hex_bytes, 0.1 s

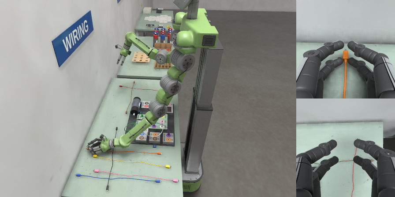R -244 823 1663, -41 91 3, 9 0 100, 30, tips 18 -23 147, 18 23 146, -18 23 147, -18 -23 147. L -389 1098 944, -95 30 8, 9 0 100, 6, tips 18 11 146, 18 -11 147, -18 -12 147, -18 13 147. Base. Camera 1925, 0 59 81, 100 0 0

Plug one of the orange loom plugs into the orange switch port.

800800800800800800C30800800800800800800800800800800800800800800800800800800FFF8007EF80080080F80080080D8018007EF7FC800800800
